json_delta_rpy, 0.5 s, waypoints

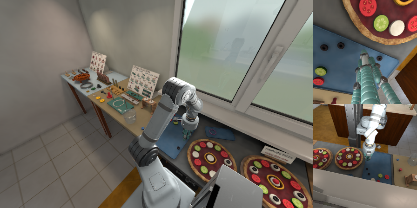R 152 -397 66, 0 0 -100, -93 36 0, 22. Base. Camera -4 105 760, 51 -59 -63, -76 -65 0

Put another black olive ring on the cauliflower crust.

{"arm": {"position": {"x": -110.1, "y": -58.5, "z": 8.0}, "rotation": {"roll": 0.2, "pitch": -0.1, "yaw": 0.0}}, "base": {"forward": 0.0, "left": 0.1, "turn_left": 0.0}}
